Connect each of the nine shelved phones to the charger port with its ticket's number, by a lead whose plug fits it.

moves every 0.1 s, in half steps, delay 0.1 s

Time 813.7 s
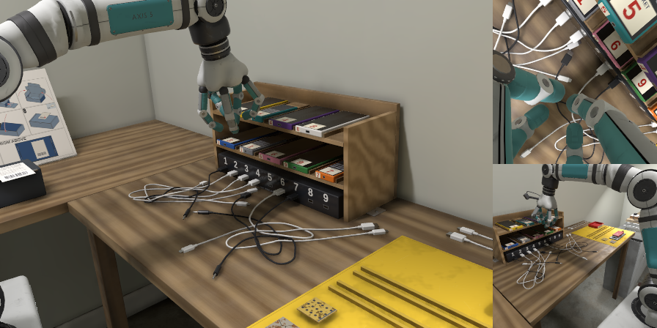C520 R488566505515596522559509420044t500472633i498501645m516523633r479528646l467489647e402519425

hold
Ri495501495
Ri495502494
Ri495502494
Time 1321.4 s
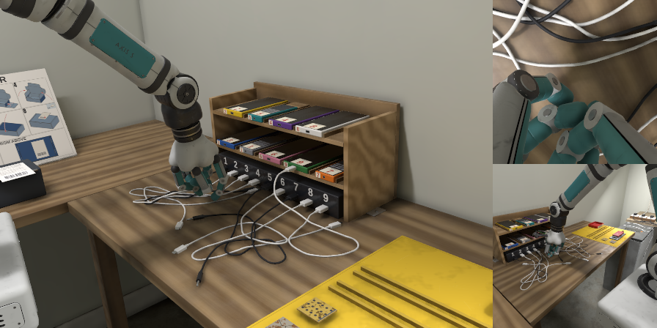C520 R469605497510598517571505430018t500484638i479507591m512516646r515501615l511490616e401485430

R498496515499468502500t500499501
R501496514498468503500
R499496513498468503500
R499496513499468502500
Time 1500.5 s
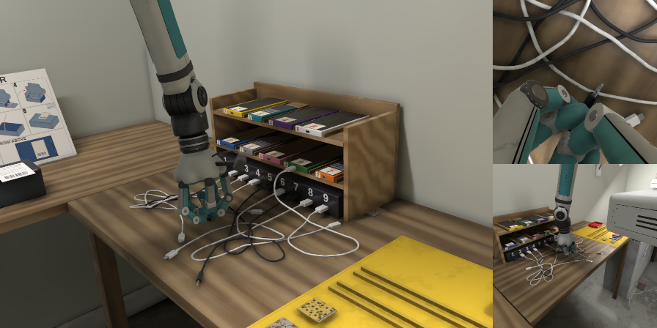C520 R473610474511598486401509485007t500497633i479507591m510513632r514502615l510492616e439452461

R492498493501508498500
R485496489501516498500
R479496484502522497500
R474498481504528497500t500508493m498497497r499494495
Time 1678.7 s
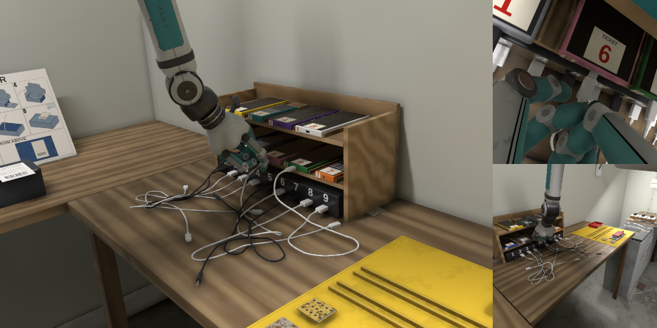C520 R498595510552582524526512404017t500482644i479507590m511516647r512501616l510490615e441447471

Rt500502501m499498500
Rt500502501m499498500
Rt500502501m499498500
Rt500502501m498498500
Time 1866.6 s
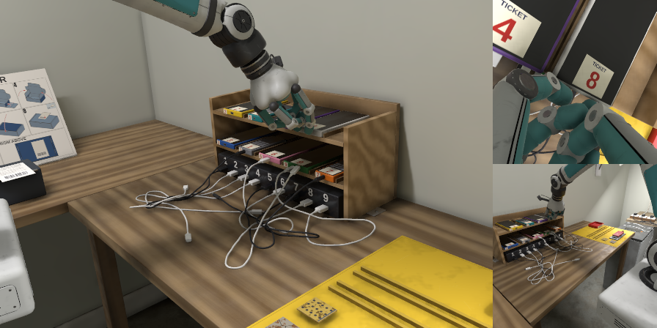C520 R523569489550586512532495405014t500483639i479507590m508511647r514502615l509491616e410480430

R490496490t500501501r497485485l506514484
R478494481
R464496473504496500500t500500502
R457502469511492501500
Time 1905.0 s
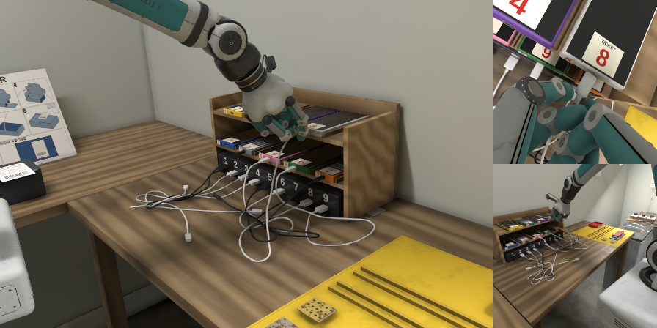C520 R518571485548582531534515407013t500484646i479507589m508511647r513502614l509492616e405477423

Rt500505500m497497500
hold
hold
Rt500501500
hold
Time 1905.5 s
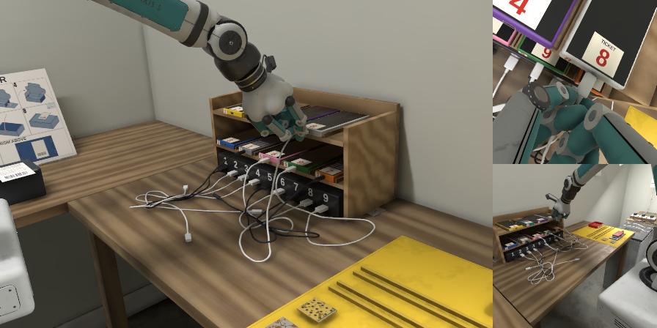C520 R518571485548582531534515407007t500489647i479507590m506508647r513502614l509492616e405477423

hold
Rt500500499
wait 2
Rt500501499r499496496l502504496
Rt500502499
Rt500502499
Rt500502499l502504496
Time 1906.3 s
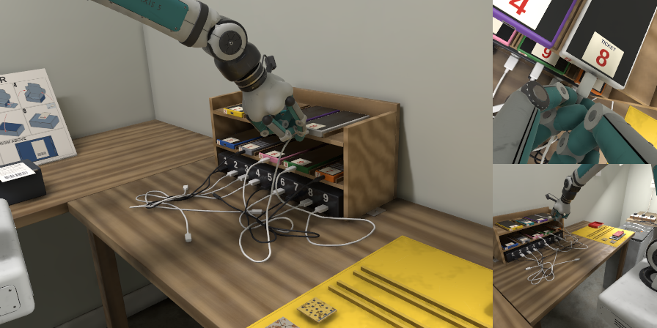C520 R518571485548582531534515407007t500490645i479507590m506508647r513503615l508492616e405477423

Rt500501499r499496496
Rt500500499
Rt500508496m497495497
Rt500507496m498495497
Rt500508496m498495497
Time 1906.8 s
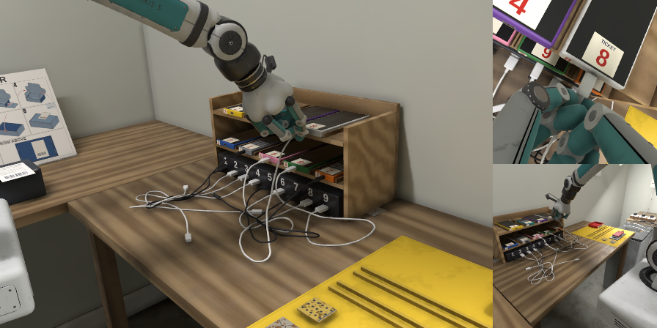C520 R518571485548582531534515407005t500492644i479507590m505508647r513503615l508492616e405477423

Rt500508496m498494497
Rm499494497
hold
Rt500506497m500493497
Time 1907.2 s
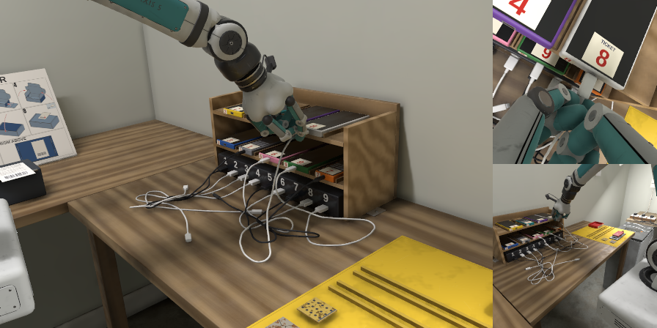C520 R518571485548582531534515407004t500494644i479507590m506509647r513503615l508492616e405477423

Rt500505497m500493497
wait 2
R499496497
R500496500498500499500
R500496500497498496500
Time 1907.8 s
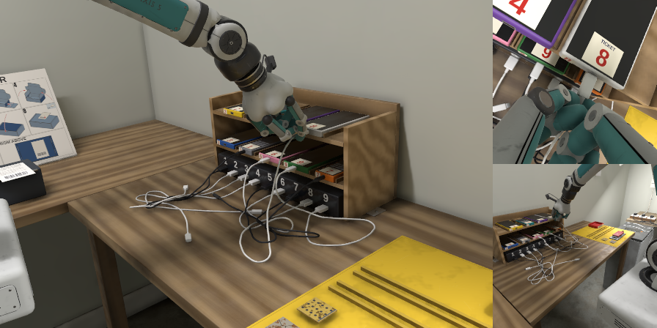C520 R518570485548582530534515407004t500494644i479507590m506509647r513503615l508492616e405477424

R501498498497498496500
R501500498497498498500
R502500501497498498500
hold
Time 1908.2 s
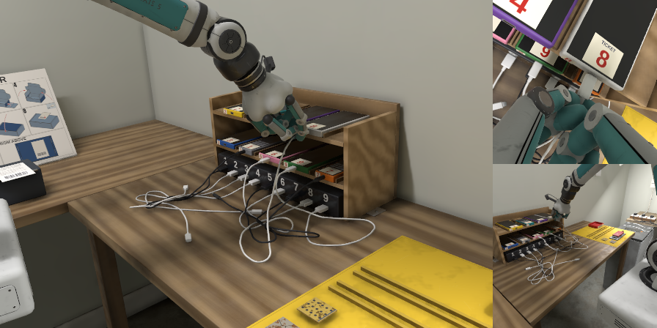C520 R519571485550582529536511407004t500495644i479507590m506510647r513503615l508492616e405477424

R500498500497498496500
hold
R501498503497498496500
hold
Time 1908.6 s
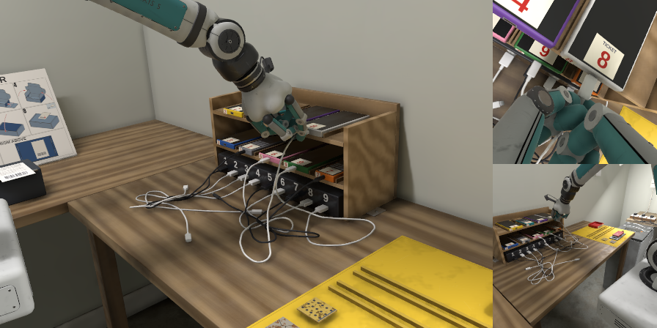C520 R519571485551581528537509407004t500495644i479507590m506510647r513503615l508492616e405477424

R502496501497498498500
hold
R502498501
hold
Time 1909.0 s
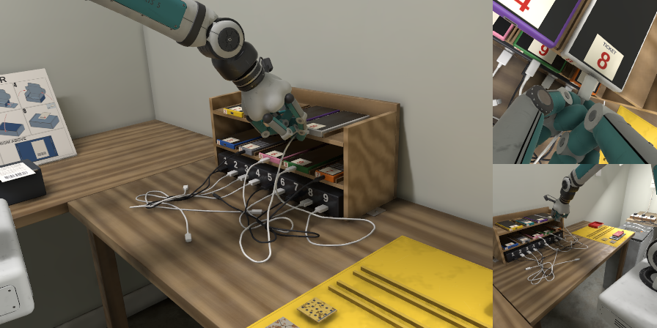C520 R519570485551581527538507408004t500495643i479507590m506510647r513503615l508492616e405477424

hold
R503498502501500498500r499494495l503506494
R503498504499500497500t500506496
R503498504497498496500t500507496
R503498502497498496500
R503500502497498496500t500504497
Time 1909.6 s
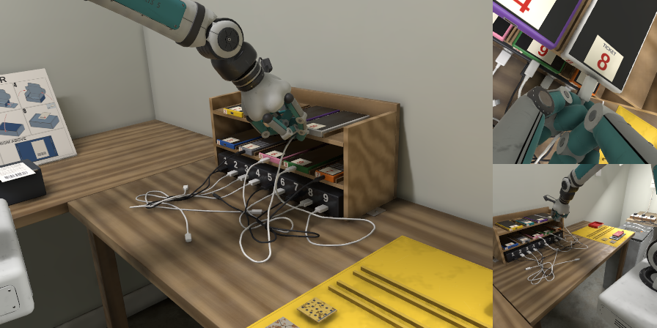C520 R519570486552581526538505408004t500496643i479507590m505510647r513503615l508493616e405477424

R503500502497498496500t500501499
R503500504
R503498504498498499500
R503498504497498498500
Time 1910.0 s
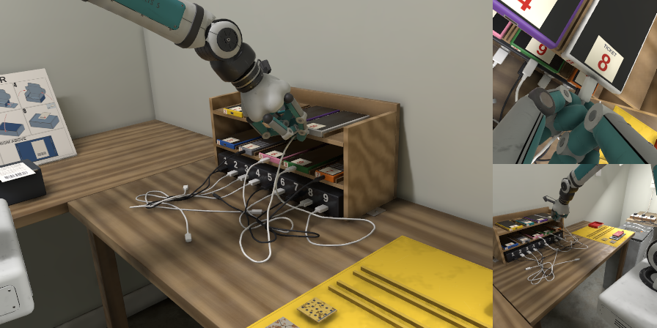C520 R519571486554580525539503408004t500496643i479507590m505511647r513503615l508493616e405477425

R504498505497498496500
R504498505497498496500
R505496503497498496500
hold
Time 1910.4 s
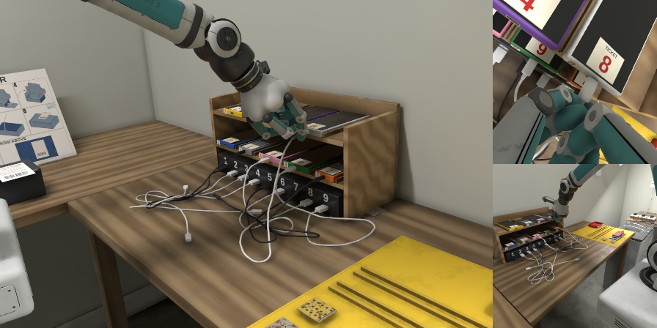C520 R519571486555580524540500408004t500495643i479507590m504511647r513503615l508493616e405478425

R505498503
Rt500501499
Rt500500499
hold
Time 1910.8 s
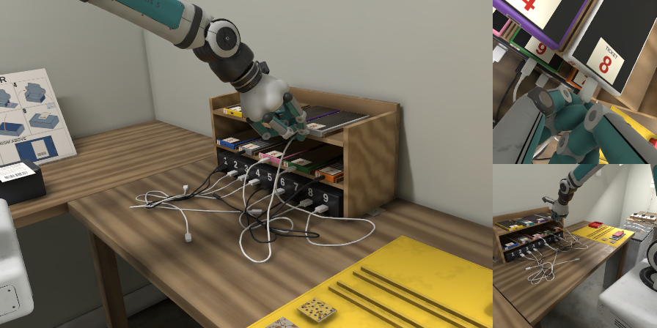C520 R519571486555580523540499408004t500495643i479507590m504510647r513503615l508492616e405478425

hold
R502496501503498502500t500502498l502505495
R500496500505498503500t500504497
R499498497505500503500t500507496r499495496
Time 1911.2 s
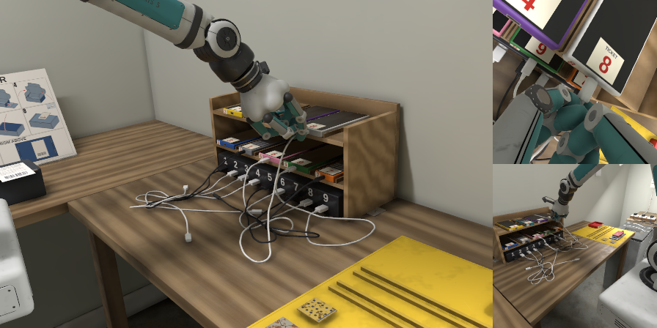C520 R519571486555580524541500409004t500494642i479507590m504510647r513503615l508492616e405477425

R497498496507500504500t500509495
R496498495507500504500
R495498493505500503500t500509494
R496496495503500504500
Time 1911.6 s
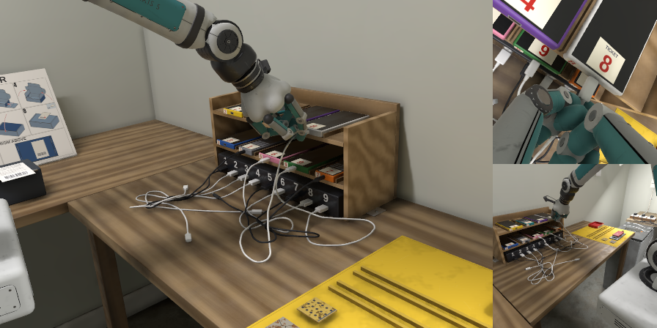C520 R519571486552581528541505409004t500495642i479507590m505510647r513503615l508493616e405477424

hold
hold
R499498497
Rt500496501m502502500
Rt500495502
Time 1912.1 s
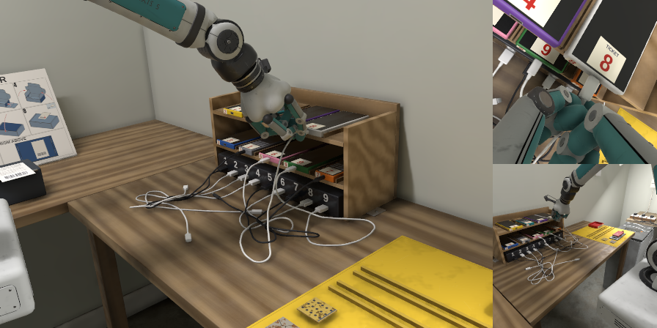C520 R518571485551581528540507409004t500496642i479507590m506510647r513503615l508493616e405477424

Rm503502500
Rt500495501m503501500
Rt500495501m503502500
Rt500495501m502502500
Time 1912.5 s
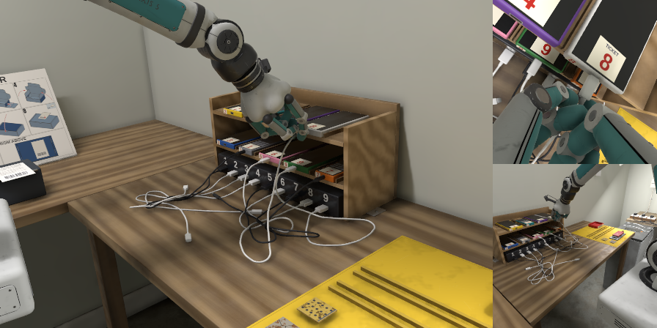C520 R518571485551581528540507409009t500491644i479507590m508512647r513503615l508492616e405477424

Rt500495501m501503500
Rt500495501m502503500
Rt500495501
Rt500495501m502502500
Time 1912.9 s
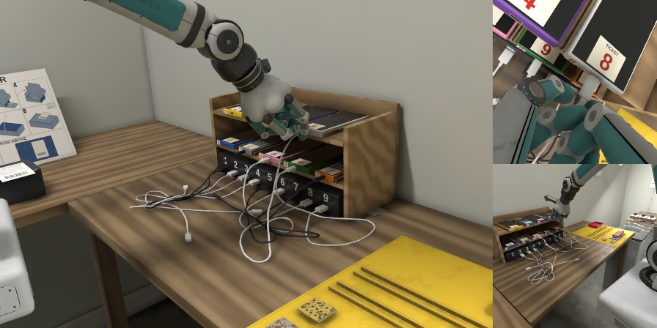C520 R518571485551581528540507409016t500484645i479507590m510515647r513503615l508492616e405477424

Rt500495501m502502500
Rt500495501m502502500
Rt500495501m502502500
R497496496t500485500m505506499r497485486l507512485
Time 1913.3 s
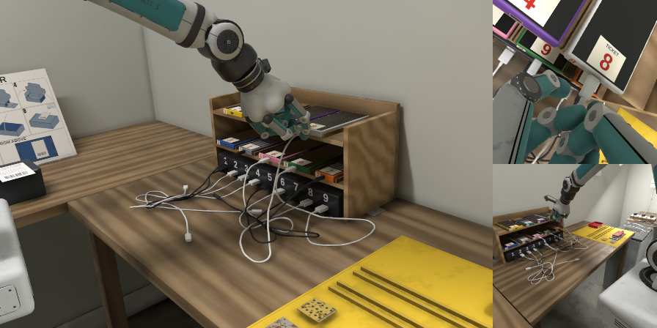C520 R518571485551581528540507409022t500478646i479507590m512517647r513503615l508492616e405477424

R491488491503500504500t500485499
R484480484502502508500t500490498m503504500
R480474482502504513500t500500497r497485486l507512485
R482476483502504513500t500505496
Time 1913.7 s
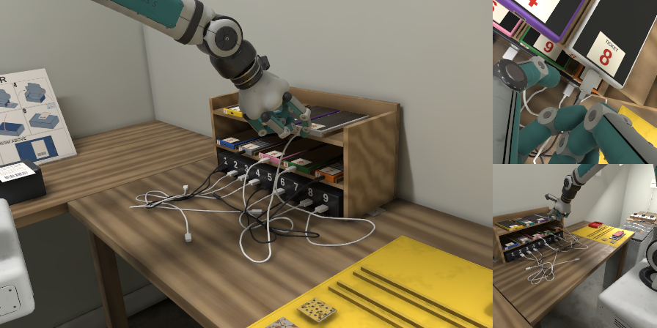C520 R517569484549582529540509409036t500463646i479507589m516522646r513502614l508493616e403476423

R490486490
R496494495
hold
hold
R485490489
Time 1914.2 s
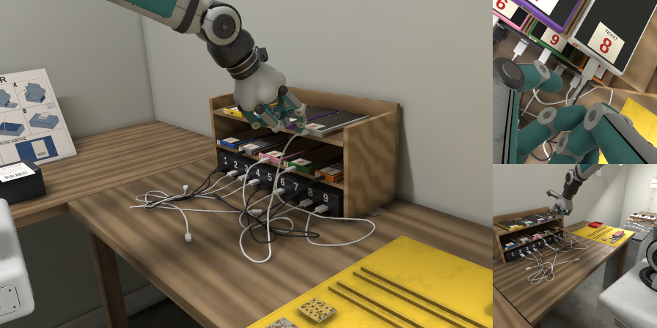C520 R514566482545585529537512408033t500468642i479507590m517523647r513502614l508492616e401476421

R467480482t500499501
R447474480501500503500
R432478483499500506500t500498502
R423496498495500513500
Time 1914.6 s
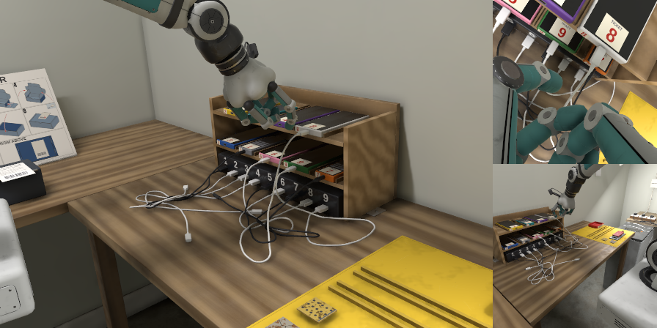C520 R507562479544585529537512408034t500468642i479507590m517523647r513502614l508492616e394474418

R418516516491500520500t500498502
R418530528492500523500t500497502
R423538528490500522500
R435548526490500517500t500497501
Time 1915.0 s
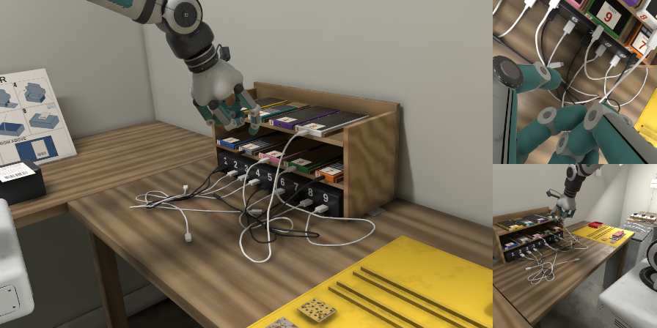C520 R489565482533591524536512407035t500465645i479507590m517523647r513502614l508492616e388473416

R447560525490500513500
R455566523489498508500
R459568521490498506500
R461570522490500506500
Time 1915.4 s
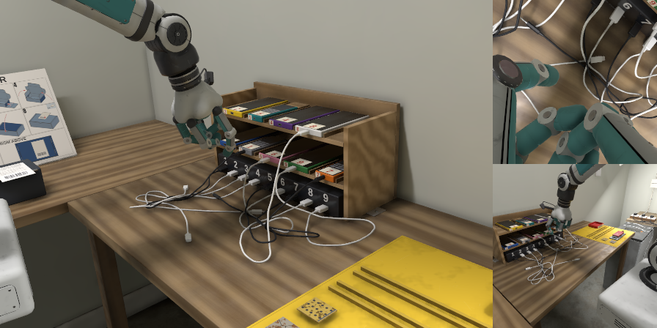C520 R477578487524596516535507407037t500463646i479507590m517523647r513502614l508492616e390473420

R462568522491500504500
R470554517494498503500
R476536510494498503500
R488518505
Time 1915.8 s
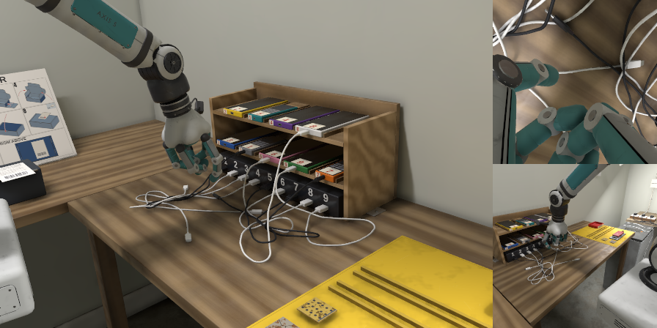C520 R468594492521597509536501407037t500462646i479507590m517523647r513502614l508492616e396476427

hold
hold
hold
R499498497
Rt500511500m494492500
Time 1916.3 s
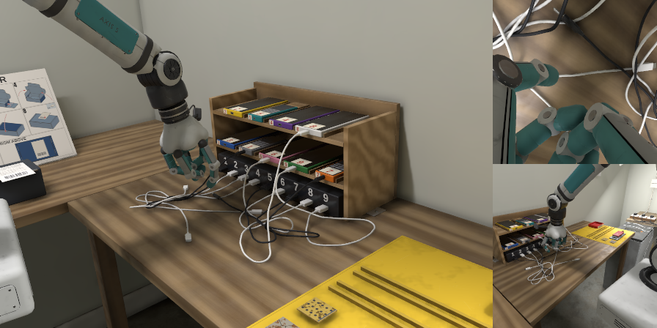C520 R467595493520598508536500407037t500462646i479507590m517523647r513502614l508492616e396476428

Rt500512505m494492501
Rt500513504m494492500
Rt500517501m494492500
Rt500517497m494492499
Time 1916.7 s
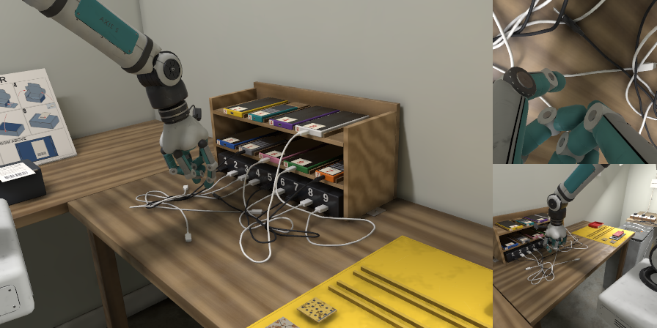C520 R467595493520598508536500407022t500475650i479507590m511515648r513502614l508492616e396476428

hold
hold
Rt500502499
Rt500501499
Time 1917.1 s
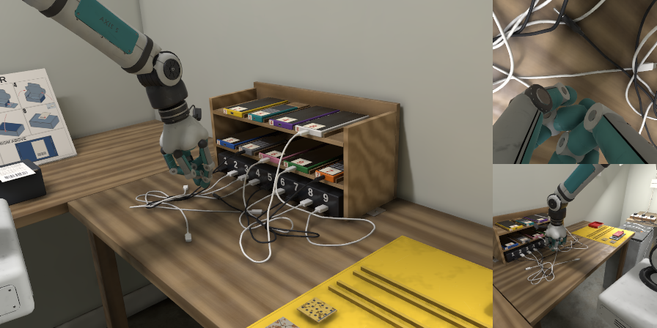C520 R467595493520598508536500407007t500490647i479507590m506509647r513502614l508492616e396476428

Rt500501499
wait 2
R509508500500496500500
R519520504500492500500
R531532506499486502500
R537540507498482503500
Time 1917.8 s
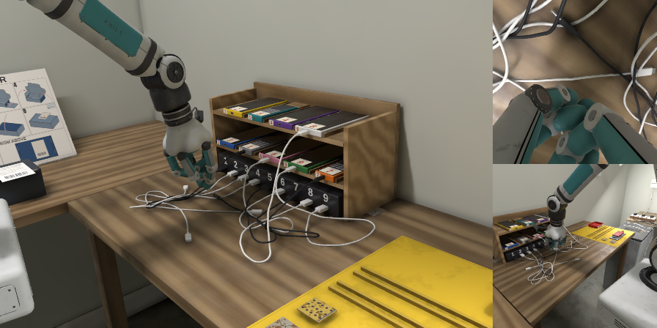C520 R469598494520598509539500408006t500491646i479507590m506508647r513502614l508492616e398477430

R536540509499484502500
R530538508499486502500
R517530503
R507520499500496500500
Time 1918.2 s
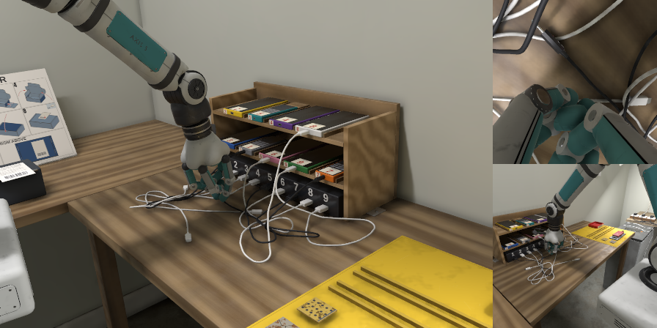C520 R477608496516598509550500414006t500491646i479507590m506508647r513502614l508492616e409482437

R500512496
R496508491
R493504480500498500500
R489500471
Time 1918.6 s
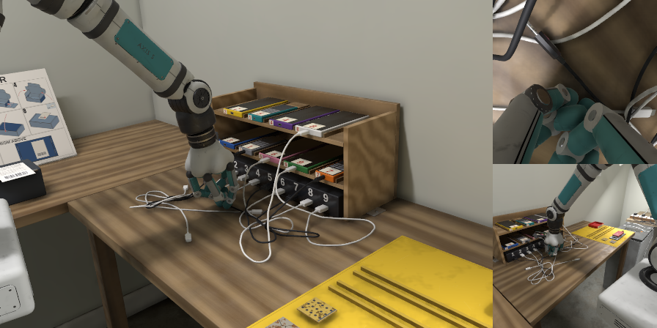C520 R478611495516598509551500414006t500491646i479507590m506508647r513502614l508492616e410483438

R487498465501496498500
R485498464
R484498463500502500500
R481498464500506500500
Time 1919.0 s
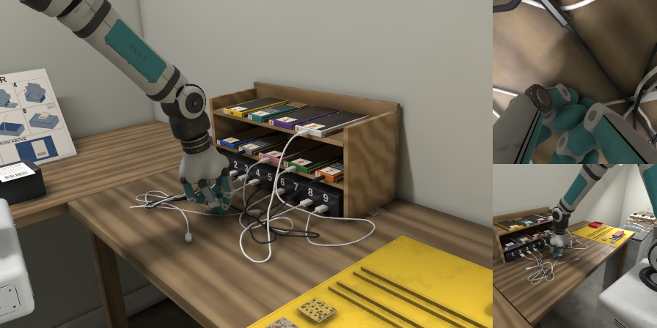C520 R475611488517598510553500415006t500491646i479507590m506508647r513502614l508492616e406480433

R478498465500506500500
R477500467499508502500
R476498469500512500500
R474500469500514500500
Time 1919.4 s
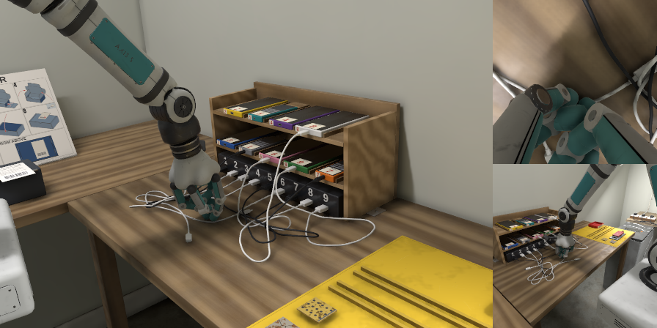C520 R471611482517598509549500413006t500491646i479507590m507508647r513502614l508492616e403478430

R473498471500514500500
R474498472500516500500
R481496480500512500500
R490492490499508502500
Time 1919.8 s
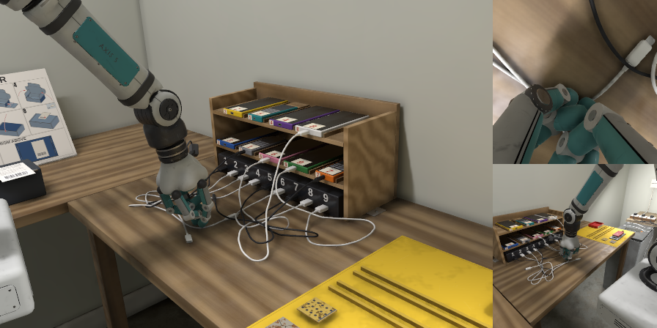C520 R465611475518598507539500408006t500491646i479507590m507508647r513502614l508492616e399476426

R499474497
R503458502
R503456502
R502464501
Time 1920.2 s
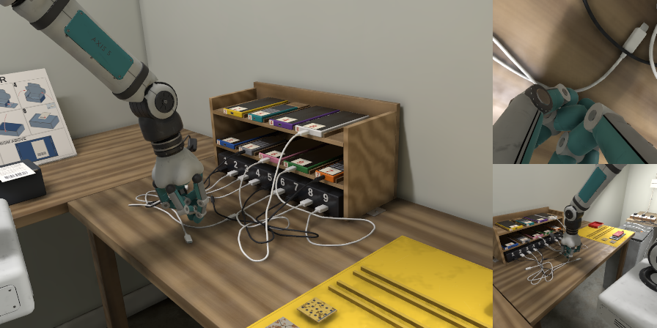C520 R464606475518598506535499406006t500491646i479507590m506508647r513502614l508493616e395475424

R501480498
hold
hold
hold
hold
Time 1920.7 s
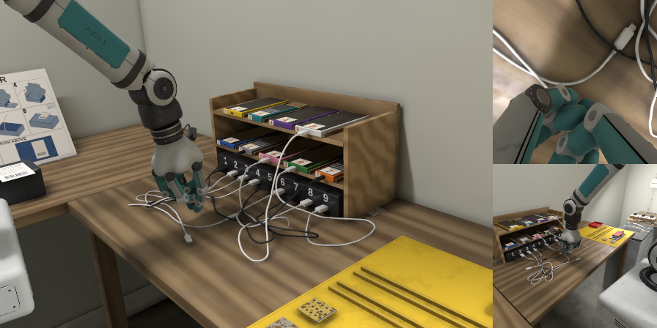C520 R465601475517598506536499407006t500491646i479507590m506508647r513502614l508492616e393474422

R497498501502494501500
R494500503503486502500
R490502506503476502500
R488502509504468505500
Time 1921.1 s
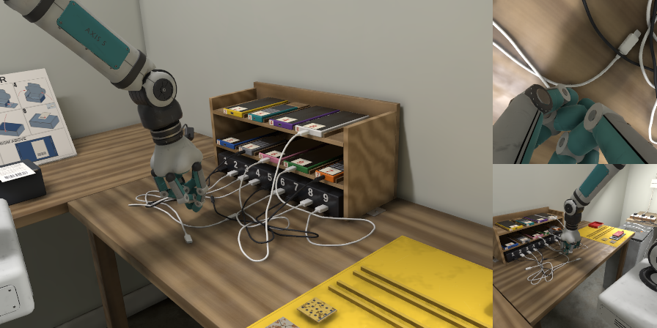C520 R463602476516598509545501411006t500491646i479507590m506508647r513502614l508492616e393474422

R487502511504466505500
R488502509504466505500
R488502509503466506500
R488502509503468506500
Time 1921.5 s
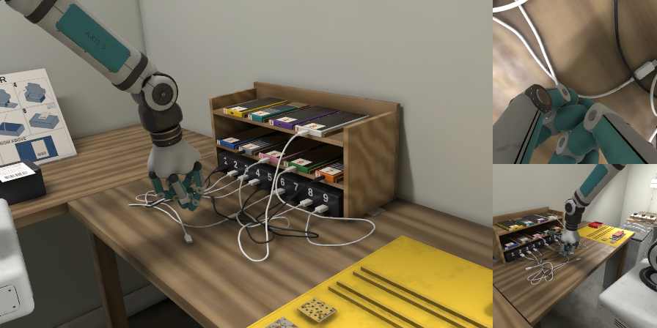C520 R460602479508599515567506426006t500491646i479507590m506508647r513502614l508492616e394474422

R487502511503468506500
R487502511503466506500
R490502510503466506500
R488502509503466506500
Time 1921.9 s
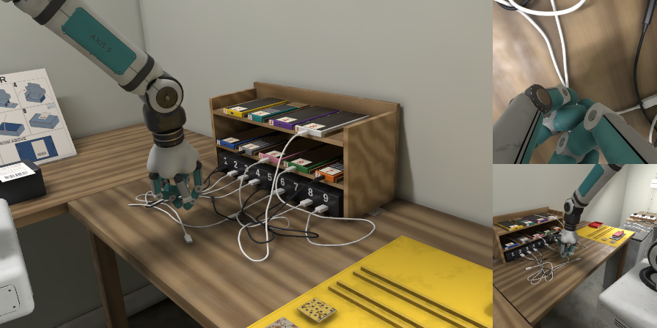C520 R458603482501598518581510442006t500491646i479507590m506508647r513502614l508493616e396475423

R487502511502466505500
R487502511501466507500
R487502511501468507500
R489502512501468507500
